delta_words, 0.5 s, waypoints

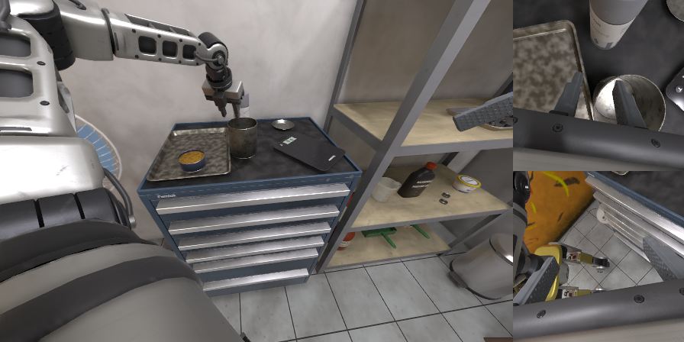R 233 73 149, -71 66 24, 46 18 87, 110. L -90 222 589, 8 89 45, 96 5 -26, 39. Camera 355, 0 63 78, 100 0 0

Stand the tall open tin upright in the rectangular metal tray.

R right 1 L right 1 down 23 away 11 tipnear 1 tipleft 10 close 39
